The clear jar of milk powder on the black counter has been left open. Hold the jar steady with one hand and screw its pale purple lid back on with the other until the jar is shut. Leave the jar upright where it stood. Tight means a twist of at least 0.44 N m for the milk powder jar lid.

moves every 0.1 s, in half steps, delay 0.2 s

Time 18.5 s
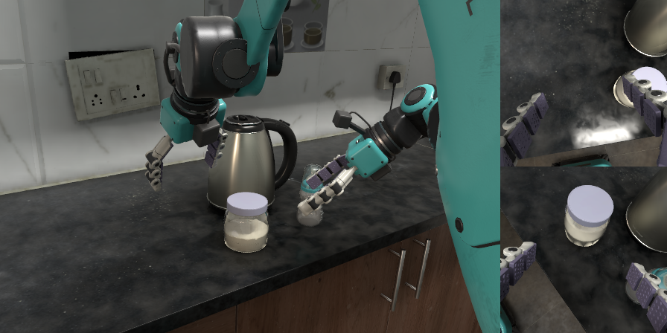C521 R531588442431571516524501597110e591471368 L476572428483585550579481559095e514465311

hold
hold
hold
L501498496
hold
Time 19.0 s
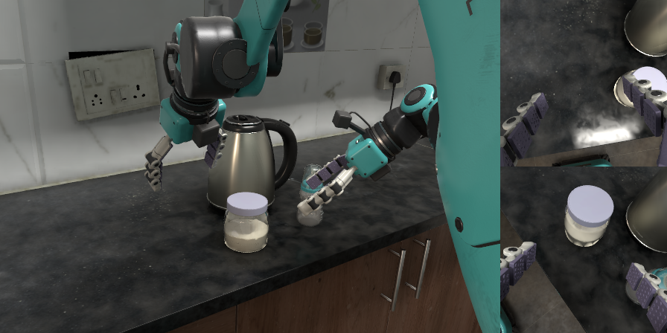C521 R531588442431571516524501597110e590471368 L476572428483585550579481559095e514465311

hold
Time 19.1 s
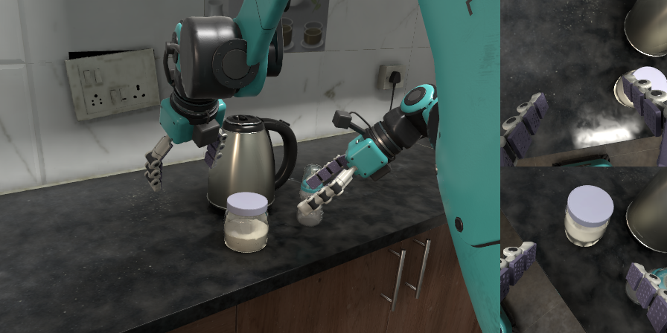C521 R531588442431571516524501597110e590471368 L476572428483585550579481559095e514465311

hold
hold
hold
hold
hold
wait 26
done
